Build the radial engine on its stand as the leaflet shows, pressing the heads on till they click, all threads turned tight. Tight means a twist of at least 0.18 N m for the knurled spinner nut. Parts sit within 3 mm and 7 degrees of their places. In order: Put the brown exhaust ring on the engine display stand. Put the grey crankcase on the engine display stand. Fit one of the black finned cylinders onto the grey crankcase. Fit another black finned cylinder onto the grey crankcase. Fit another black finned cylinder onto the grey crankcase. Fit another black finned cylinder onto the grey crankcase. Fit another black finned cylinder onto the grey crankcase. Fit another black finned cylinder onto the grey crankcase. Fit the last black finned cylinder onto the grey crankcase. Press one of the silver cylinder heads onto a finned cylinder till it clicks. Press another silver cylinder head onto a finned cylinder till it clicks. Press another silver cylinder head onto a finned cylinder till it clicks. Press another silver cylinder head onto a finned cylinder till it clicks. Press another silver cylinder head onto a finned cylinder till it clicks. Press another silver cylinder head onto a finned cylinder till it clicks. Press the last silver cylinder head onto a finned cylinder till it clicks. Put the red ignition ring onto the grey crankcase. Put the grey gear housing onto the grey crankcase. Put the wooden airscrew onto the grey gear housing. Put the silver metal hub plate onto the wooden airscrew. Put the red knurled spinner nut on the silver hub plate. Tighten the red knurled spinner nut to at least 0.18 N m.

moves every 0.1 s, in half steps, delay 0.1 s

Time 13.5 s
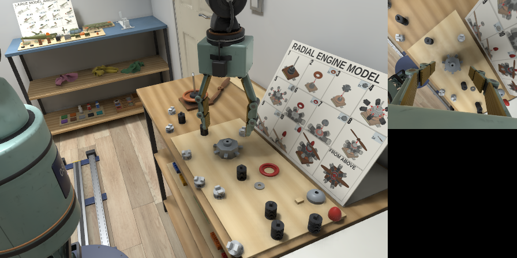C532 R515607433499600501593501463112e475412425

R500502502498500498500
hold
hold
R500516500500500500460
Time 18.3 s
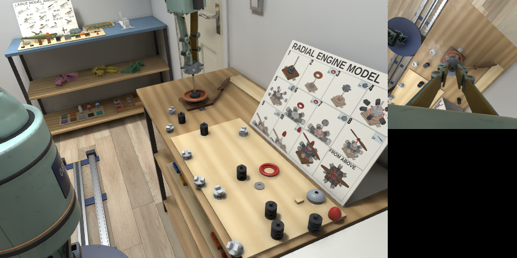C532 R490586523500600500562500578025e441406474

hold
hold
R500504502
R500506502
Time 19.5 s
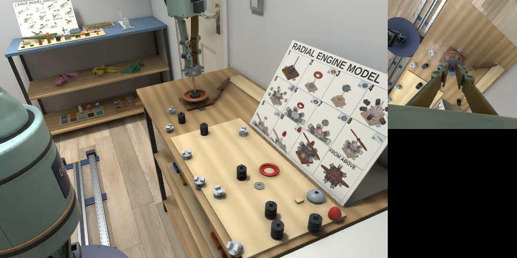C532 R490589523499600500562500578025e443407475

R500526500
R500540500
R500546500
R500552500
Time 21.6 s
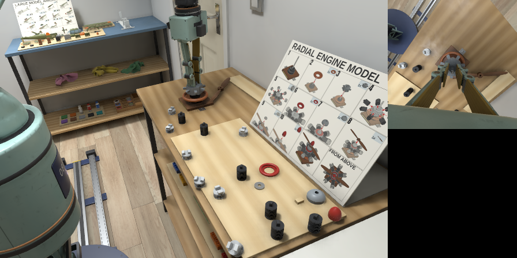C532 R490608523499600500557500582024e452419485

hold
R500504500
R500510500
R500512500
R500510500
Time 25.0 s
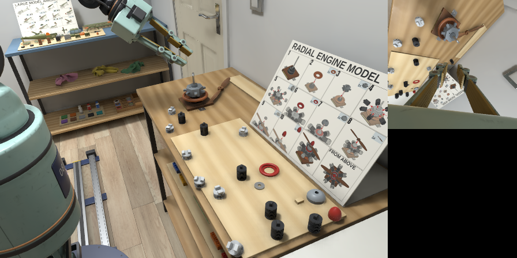C532 R482579504579561495544450575034e412412504

R483534487460500473500
R481540483461498477500
R478550478462496481500
R473560475463496485500
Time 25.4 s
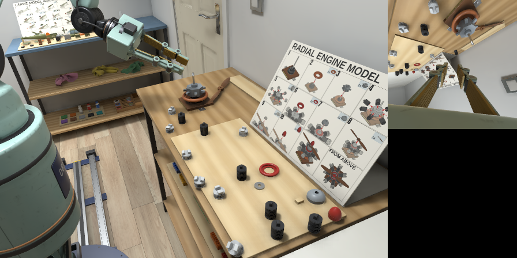C532 R479586500588543481535467588034e407435528

R468576469466494492500
R465588464469494500500
R464594462472494503500
R467590467474494505500
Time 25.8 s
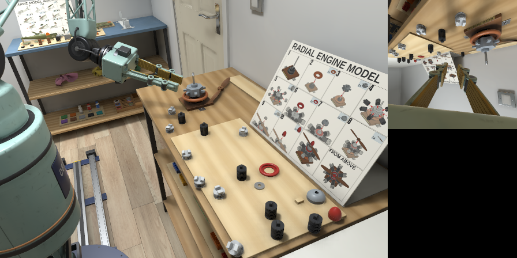C532 R472602493591534477529487595034e401465549

R478576478480496504500
R487558486489498504500
R495532495
hold
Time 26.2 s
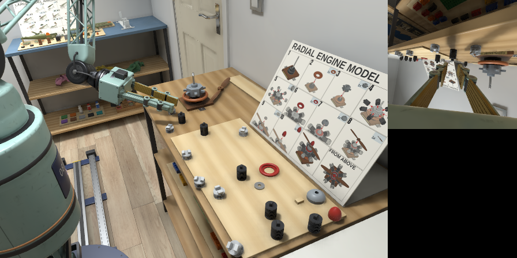C532 R468617489592531476525499597034e398484557

hold
hold
R511510496
R521520494500498500500
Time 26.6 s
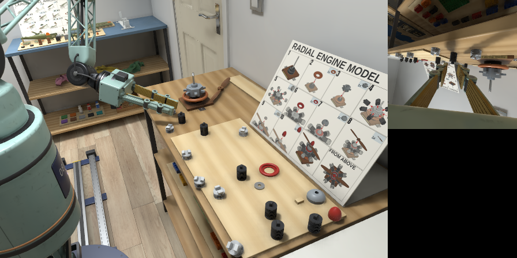C532 R468618489591532476526499597034e400483556

R527528493
R525528493
R524524496
R516516497
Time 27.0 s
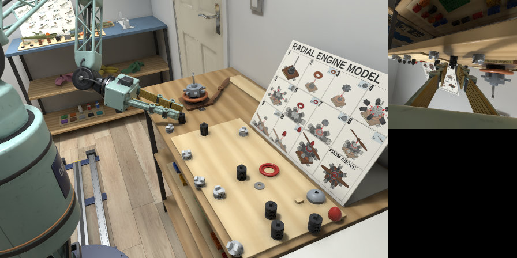C532 R474623487592532476525500597034e409490557

R507506497
R502502500
hold
hold
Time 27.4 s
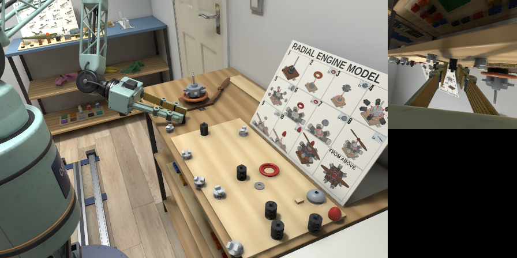C532 R475625487592532477525499597034e410491557

R500500500500500502490
hold
hold
hold
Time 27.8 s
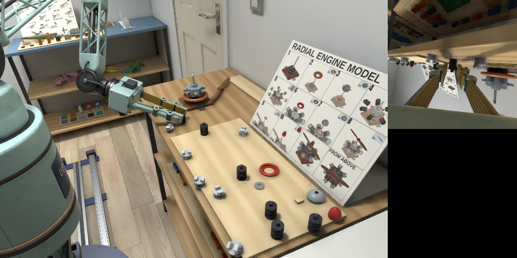C532 R475625487591533477525500597032e410491557

hold
hold
R502476502502500500500
R507450507506502499500
R522432522516508497500
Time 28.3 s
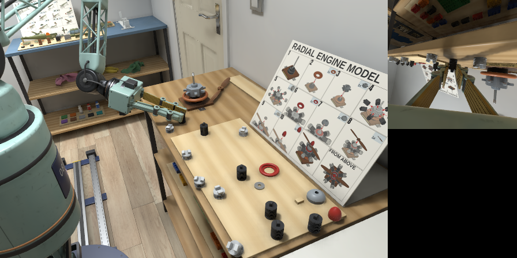C532 R475621487592533477525498597025e411484554

R542428539526512497500
R557430552532514498500
R559438556535512502500
R548458548533508512500
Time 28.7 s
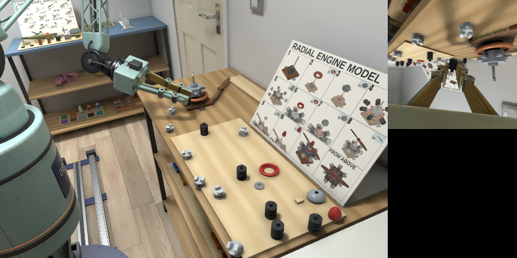C532 R484607496590537475534480592025e418457540

R533474535533504522500
R523482526532500531500
R521486525531498535500
R520488521532496539500
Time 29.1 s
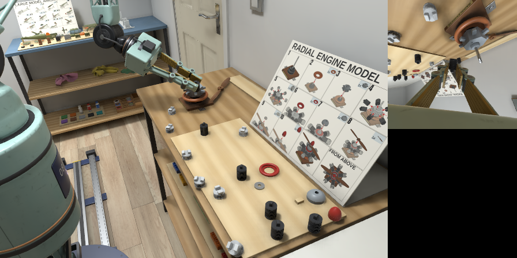C532 R492601504581556482542466584025e426433519

R521488525532496543500
R523488526533494547500
R524486530531490547500
R526486530527486548500
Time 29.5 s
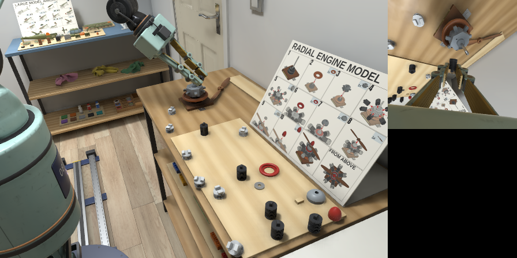C532 R496599509561579498551462577025e435414492

R529486533523480547500
R533488535519474547500
R536490540515466546500
R539488546512460541500
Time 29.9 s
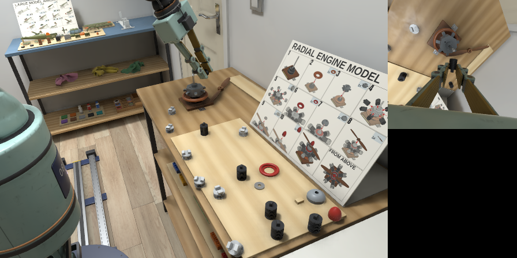C532 R502596516533593516551468580025e446408472

R540486551507456537500
R541486557505452536500
R534504549500452533500
R530516543495452529500
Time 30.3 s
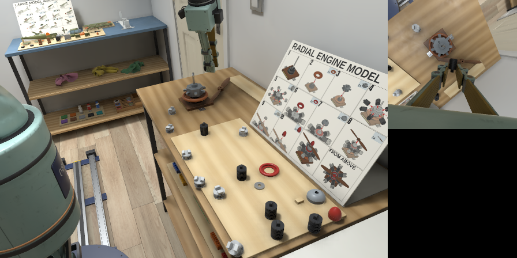C532 R511594526501597523531478592025e460415469

R523524536488452525500
R520534529481452520500
R510542522477454517500
R503548516472456513500
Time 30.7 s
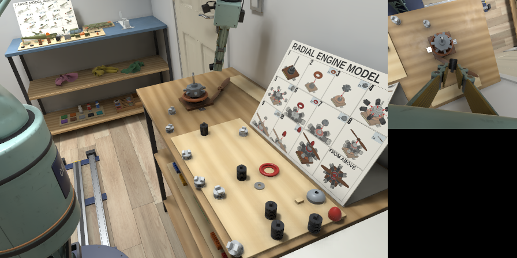C532 R515599533478597508500492600025e472432481

R495556505469456508500
R488560500466456504500
R487562494474468501500
R489564494484480499500
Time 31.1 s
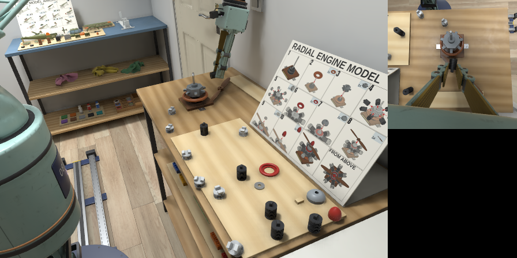C532 R515609534473594479469512594025e474449497

R491544494
R496520499498496498500
hold
hold
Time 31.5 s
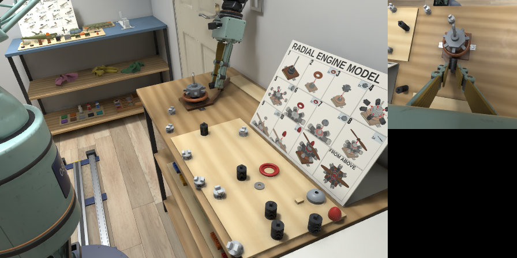C532 R513617533475593472463517591025e475454501

R493500495500502498500
R486500488500504498500
R482500489
R482500491
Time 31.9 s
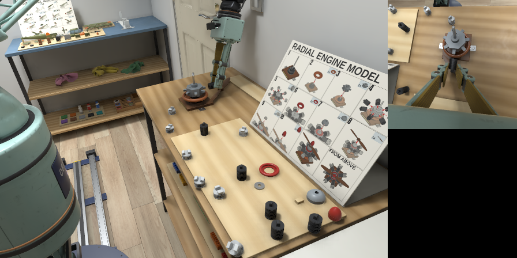C532 R511617532476593473465518592025e473451500

R485500495
R489500496
R493500497
R493498497500500502500
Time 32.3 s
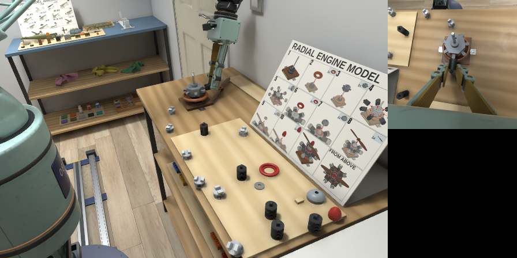C532 R509617531476593473465518592025e472450500

R493500497
hold
hold
hold
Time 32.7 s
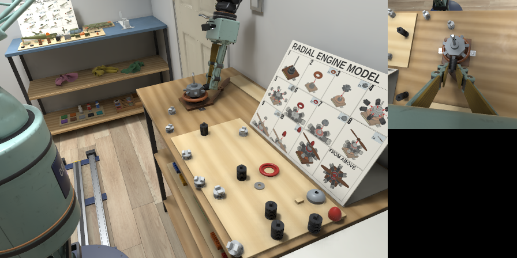C532 R508617530475593473465517592025e472450500

R496500499
R492500500500498500500
R489500498
R489500498
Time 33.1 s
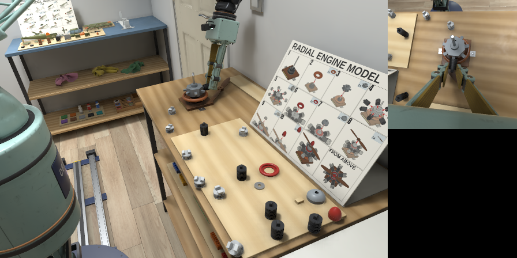C532 R507617530475593473464517592025e472449500

R491500498
R492500500
R496500499
hold
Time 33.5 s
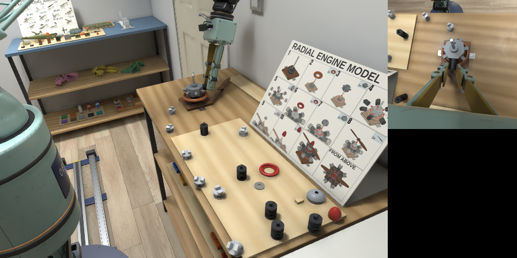C532 R505617530475593473464517592025e471448500

hold
R498500498500500500508
hold
hold
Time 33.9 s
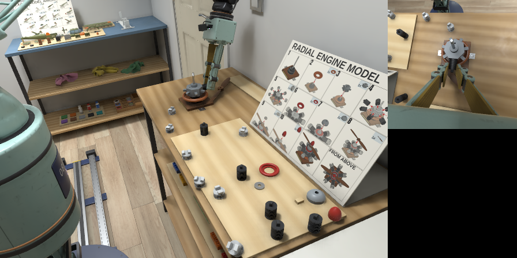C532 R505617530476593473464517592025e470448500

R498502498498500502500
R500496500
R505476505
R507450505
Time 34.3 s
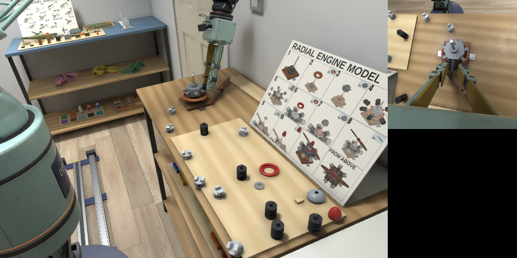C532 R505616530475593472463518591033e470447500

R500438478498508498500
R491442443496516499500
R487456411491528498500
R491474398486538499500
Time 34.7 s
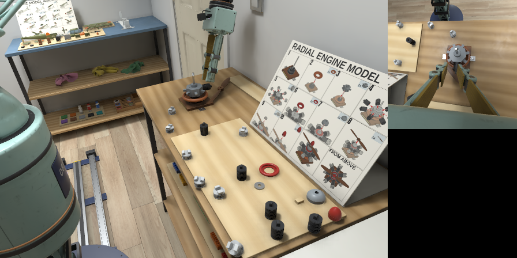C532 R504604522475593473471520594033e468436491

R495486395480546500500
R499490398477550498500
R502492404475552497500
R505494406475552497500
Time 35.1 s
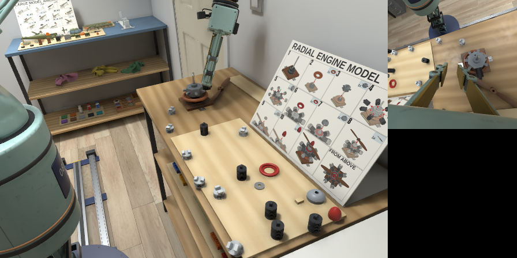C532 R503601501467590472505532595033e473432479

R507496407473552497500
R507496405473552497500
R511498408473552497500
R511498408473550499500
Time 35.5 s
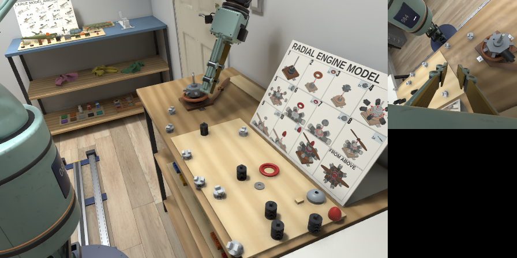C532 R505600481458586471541546579033e481432468

R514500410473550499500
R514500410471548497500
R516500412469548498500
R514500412469548500500
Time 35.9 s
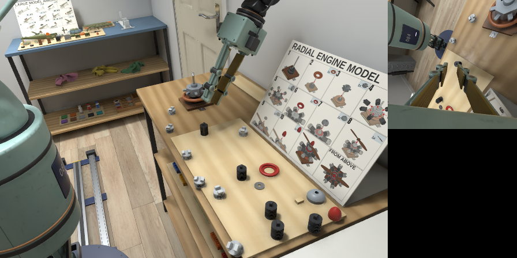C532 R507599462449582473566557549033e489435455

R518502411471548499500
R518502413469548500500
R521502415469548500500
R520502413467546500500
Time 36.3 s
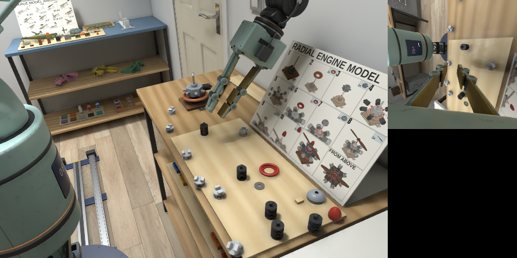C532 R511599443440577477577563509033e498439441

R520502411468546502500
R523504414468544502500
R525504414466544502500
R525504416466544502500
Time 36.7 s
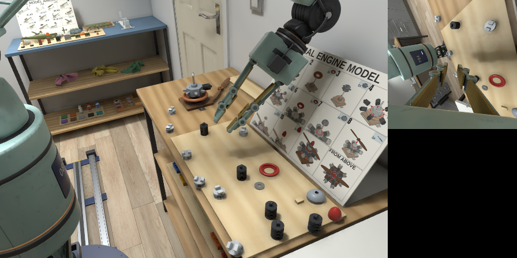C532 R516600425432572483572561468033e505445425

R527506414466544504500
R527506414467544506500
R530506413465542507500
R530506413463540507500
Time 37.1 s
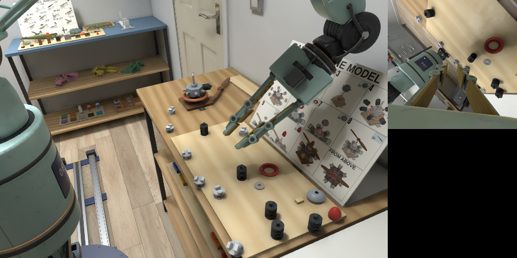C532 R522601406425566491553551432033e512454409

R533508415463540509500
R533510415463540509500
R535510414461540511500
R537512414461540511500
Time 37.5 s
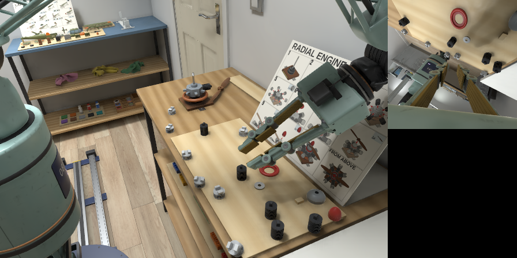C532 R529602388420560499525532408033e518466392

R544516410463538511500
R548518408466534513500
R552526409472528511500
R548534418479522508500
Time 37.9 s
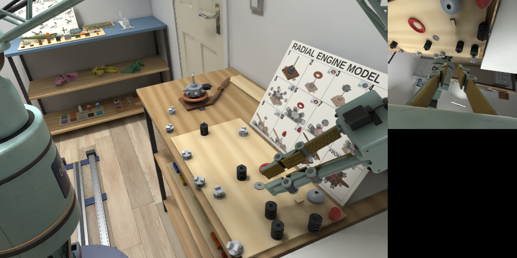C532 R538605368416554508495508400033e523484375

R526540442489514504500
R505544471
R497530493498498500500
R498512500
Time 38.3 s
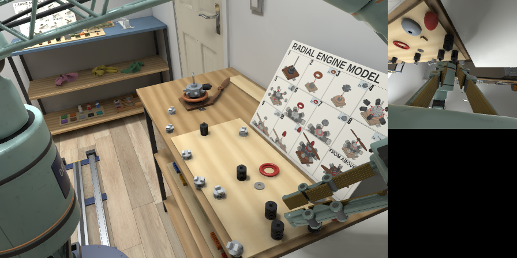C532 R543613358415551513485500401033e525496368

hold
hold
R492514501500496500500
R482526501500494500500
